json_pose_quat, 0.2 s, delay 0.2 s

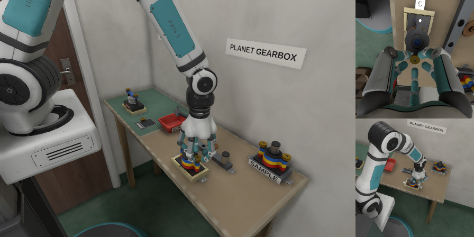R 430 -183 93, -1 0 -100, 68 -74 -1, 35, tips 0 -26 146, 24 -8 146, 15 20 146, -15 21 146, -23 -9 146. Base. Camera 106 -549 511, 49 72 -50, 82 -57 -2
{"arm": {"position": [0.430, -0.183, 0.093], "rotation": [0.002, -0.932, -0.362, 0.004], "gripper": 0.035, "thumb": [0.000, -0.026, 0.146], "index": [0.024, -0.008, 0.146], "middle": [0.015, 0.020, 0.146], "ring": [-0.015, 0.021, 0.146], "little": [-0.023, -0.009, 0.146]}, "base": [0.000, 0.000, 0.000]}

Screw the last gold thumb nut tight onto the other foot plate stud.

{"arm": {"position": [0.431, -0.136, 0.106], "rotation": [0.001, -0.926, -0.378, 0.005], "gripper": 0.038, "thumb": [0.000, -0.027, 0.146], "index": [0.025, -0.008, 0.146], "middle": [0.016, 0.022, 0.146], "little": [-0.025, -0.009, 0.147]}}
